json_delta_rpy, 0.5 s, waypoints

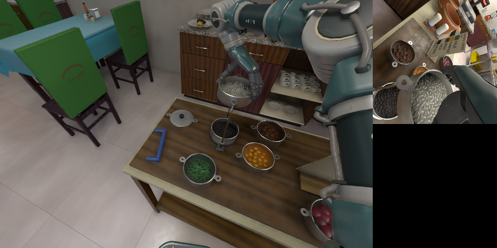R 596 -115 279, -21 16 -96, -34 -94 -8, 96, tips 17 -24 118, 22 112 120, 5 111 124, -12 105 122, -28 104 102. Base. Head 7 49. Camera 133 7 602, 65 8 -75, 12 -99 0

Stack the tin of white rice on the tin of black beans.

{"arm": {"position": {"x": -0.1, "y": 0.4, "z": -15.2}, "rotation": {"roll": 0.0, "pitch": -0.1, "yaw": 0.0}, "thumb": {"thumb_x": -4.9, "thumb_y": 26.0, "thumb_z": 6.0}, "index": {"index_x": -1.5, "index_y": -24.2, "index_z": 5.9}, "middle": {"middle_x": 0.6, "middle_y": -22.3, "middle_z": 1.9}, "ring": {"ring_x": 1.6, "ring_y": -7.8, "ring_z": 1.8}, "little": {"little_x": 0.0, "little_y": 0.4, "little_z": -0.4}}, "base": {"forward": 0.1, "left": 0.2, "turn_left": 0.0}}
